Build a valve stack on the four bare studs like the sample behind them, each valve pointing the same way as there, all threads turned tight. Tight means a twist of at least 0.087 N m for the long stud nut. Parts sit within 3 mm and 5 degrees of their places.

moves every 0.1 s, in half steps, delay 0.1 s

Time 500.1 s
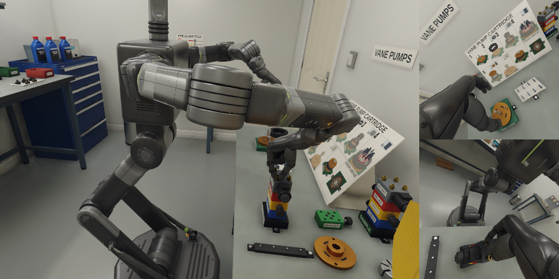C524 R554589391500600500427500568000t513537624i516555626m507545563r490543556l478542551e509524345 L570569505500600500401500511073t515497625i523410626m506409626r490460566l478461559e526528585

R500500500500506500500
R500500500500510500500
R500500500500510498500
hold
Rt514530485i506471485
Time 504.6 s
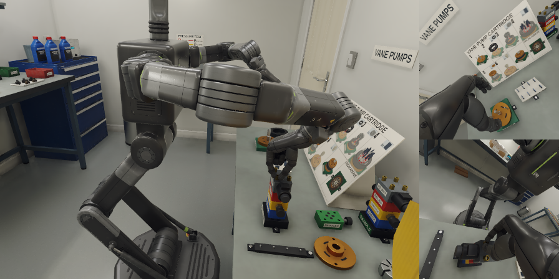C524 R554589391500600500416500554000t515537624i516555625m507544566r490541558l479541553e512524347 L570570505500600500401500511073t515497625i523410626m506409626r490460566l478461559e526528585

R498498500500514500500t504529486m500500497r500501498l500501498
R498498500500514500500
R498498500500514500500
R498498501500514500500i506472485m500501499r500501499
R498498501500514498500
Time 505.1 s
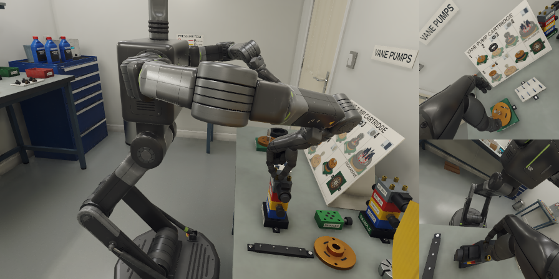C524 R554589391499600500422499563000t514537624i516556625m507544563r490542556l478542551e510524346 L570570505500600500401500511073t515497625i523410626m506409626r490460566l478461559e526528585

R498498501500514498500
R498496500500514500500
R498498501500514500500
R500498502500512500500
hold
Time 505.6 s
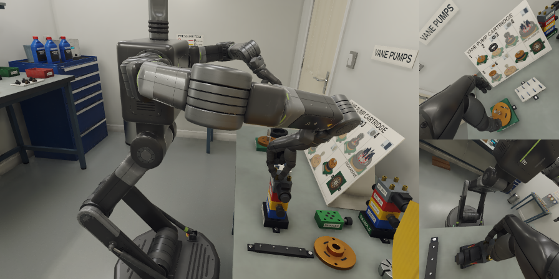C524 R554589391499600500430499571000t513537624i516555625m507545563r490542556l478542551e508524344 L570570505500600500401500511073t515497625i523410626m506409626r490460566l478461559e526528585

Rt508529487r499501500
hold
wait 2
R498498500498506500500
R498498500498510500500
R498498500500514500500
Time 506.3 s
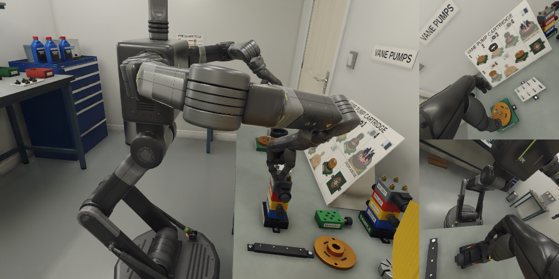C524 R554589391499600500433500574000t512537624i516555625m507545563r489543556l478542551e507524344 L570570505500600500401500511073t515497625i523410626m506409626r490460566l478461559e526528585

R500498502500514500500t509529486i505473486
R500498500500514500500
R500498502500514500500
hold
hold
